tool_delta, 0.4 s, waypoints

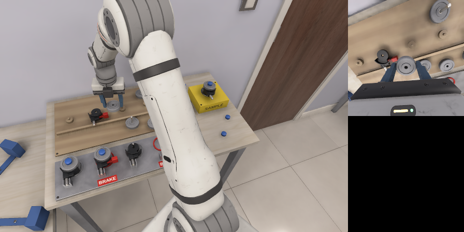R -206 620 578, 0 100 1, 99 0 12, 54. Base. Camera 1594, 5 76 65, 100 -6 0

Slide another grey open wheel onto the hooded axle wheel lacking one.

R368558492500499499490 B500500500
